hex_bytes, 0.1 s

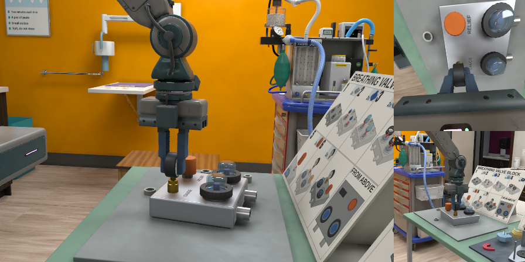R -37 194 645, 0 100 0, 96 0 -27, 19. Base. Camera 290, 1 20 98, 100 -3 0

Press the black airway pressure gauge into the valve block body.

7FF800804800800800FFF800800800
